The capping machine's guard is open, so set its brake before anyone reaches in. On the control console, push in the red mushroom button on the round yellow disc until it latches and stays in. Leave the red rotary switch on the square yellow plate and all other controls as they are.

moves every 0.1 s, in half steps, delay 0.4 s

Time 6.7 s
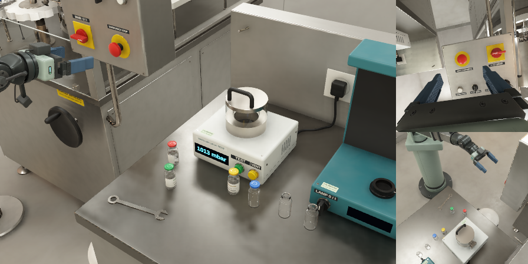C537 R417627495556526579419500558094e370619432

hold
hold
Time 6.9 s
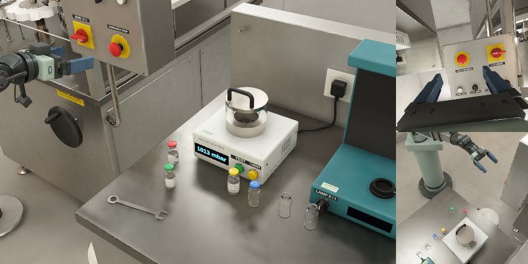C537 R417627495556526579419500558094e370619432

hold
hold
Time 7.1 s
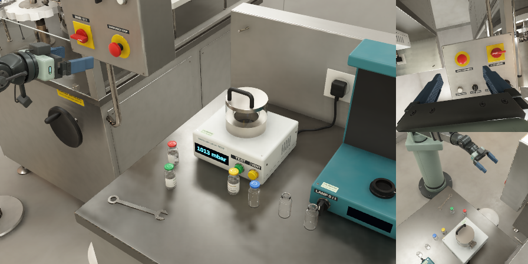C537 R417627495556526579419500558094e370619432

hold
hold
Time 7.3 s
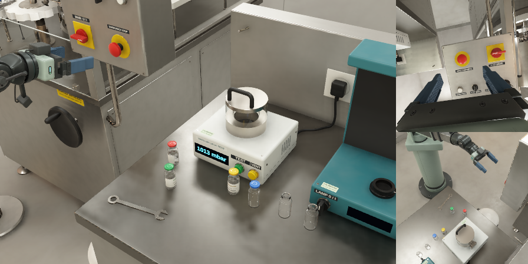C537 R417627495556526579419500558094e370619432

done
